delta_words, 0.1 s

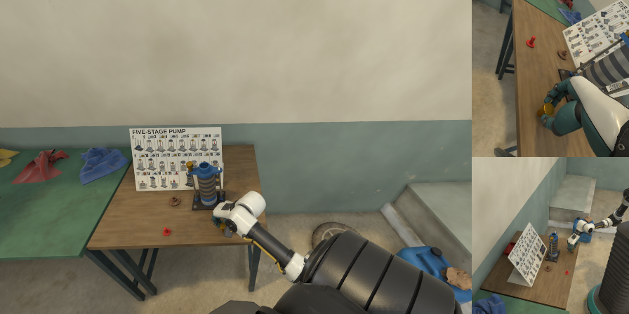R -49 708 408, 0 100 0, -84 0 54, 20, tips 15 30 123, 24 65 125, 6 66 124, -10 40 62, -21 40 56. Base. Head -42 41. Camera 756, 0 65 76, 100 0 0

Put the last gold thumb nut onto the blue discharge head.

R up 43 away 2 ccw 6 close 15t501509498i499493498m500494499r500500497l500500499 B500500500
